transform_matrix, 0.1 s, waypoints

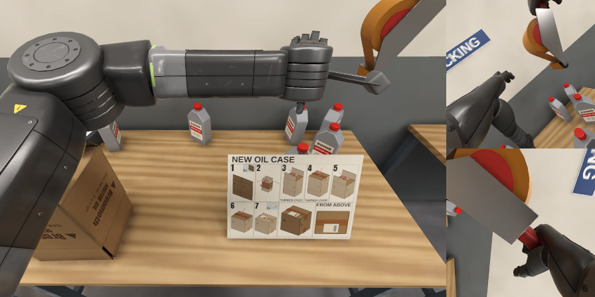R 642 -520 1413, 42 -74 -53, 88 48 4, 11, tips 3 14 126, 20 41 65, 5 40 65, -10 34 62, -20 33 60. L 541 -206 1260, 55 -22 -81, -75 30 -59, 96, tips 15 36 106, 21 -130 107, 4 -130 108, -12 -131 105, -31 -124 84. Base. Head 0 43. Camera 77 -7 1481, 72 0 -69, 0 -100 0
right matrix: -0.221 0.879 0.423 0.642 0.481 0.476 -0.737 -0.520 -0.849 0.041 -0.527 1.413; gripper: 0.011; thumb: 0.003 0.014 0.126; index: 0.020 0.041 0.065; middle: 0.005 0.040 0.065; ring: -0.010 0.034 0.062; little: -0.020 0.033 0.060
left matrix: -0.373 -0.750 0.546 0.541 -0.928 0.305 -0.215 -0.206 -0.005 -0.587 -0.809 1.260; gripper: 0.096; thumb: 0.015 0.036 0.106; index: 0.021 -0.130 0.107; middle: 0.004 -0.130 0.108; ring: -0.012 -0.131 0.105; little: -0.031 -0.124 0.084
base: 0.000 0.000 0.000
head: -0.001 0.759

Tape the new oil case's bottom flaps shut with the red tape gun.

right matrix: -0.219 0.877 0.428 0.641 0.481 0.478 -0.735 -0.519 -0.849 0.045 -0.527 1.414; gripper: 0.000; thumb: 0.003 0.022 0.126; index: 0.021 0.043 0.060; middle: 0.005 0.042 0.058; ring: -0.011 0.036 0.055; little: -0.019 0.036 0.055
left matrix: -0.377 -0.752 0.541 0.541 -0.926 0.306 -0.220 -0.205 0.000 -0.584 -0.812 1.260; thumb: 0.015 0.037 0.106; middle: 0.003 -0.131 0.108
base: -0.016 0.053 0.001
head: -0.004 0.759
